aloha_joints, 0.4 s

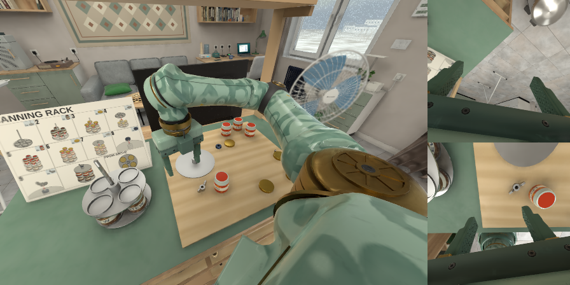R joints 99 58 -72 129 145 -129 -47, 400 -235 182, 0 0 -100, -27 -96 0, 74. L joints 90 64 -36 127 153 -153 120, 443 315 309, 43 -1 -90, -1 100 -1, 110. Torso joints 244. Base. Head -52 39. Camera 160 -67 489, 48 -61 -63, -78 -62 0
[1.575, 1.115, -0.626, 2.211, 2.678, -2.668, 2.094, 1.00, 1.731, 1.013, -1.259, 2.244, 2.534, -2.251, -0.813, 0.67, 0.244, 0.000, 0.000, 0.000, -0.902, 0.681]

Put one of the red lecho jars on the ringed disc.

[1.578, 1.115, -0.629, 2.211, 2.679, -2.669, 2.096, 1.00, 1.506, 1.300, -1.186, 2.273, 2.519, -2.225, -1.255, 0.67, 0.244, 0.000, 0.000, 0.000, -0.901, 0.681]
